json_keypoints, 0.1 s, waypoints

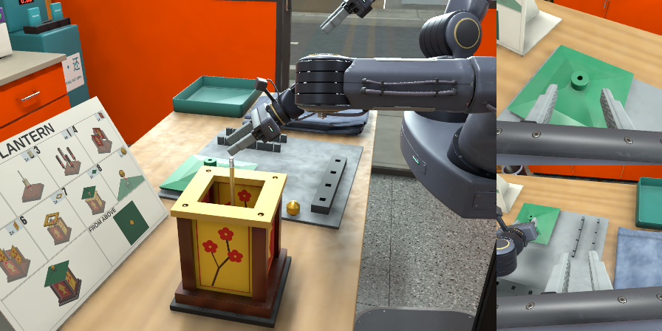R 351 -280 347, 71 3 -71, 3 -100 0, 24. L 583 -67 105, 81 10 -57, 13 -99 0, 56. Base. Camera 480 995 582, 5 -89 -45, -100 -6 -1
{"right": {"points": [266.3, -282.9, 432.3, 350.3, -258.1, 347.4, 351.7, -301.7, 347.3]}, "left": {"points": [486.0, -79.7, 174.3, 588.2, -105.1, 105.4, 578.7, -29.6, 105.5]}, "base": [0.0, 0.0, 0.000]}

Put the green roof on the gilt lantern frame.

{"right": {"points": [266.4, -283.2, 432.2, 350.3, -258.4, 347.3, 351.8, -302.0, 347.2]}, "left": {"points": [486.0, -79.9, 174.3, 588.2, -105.3, 105.3, 578.7, -29.8, 105.4]}, "base": [0.0, 0.1, 0.000]}
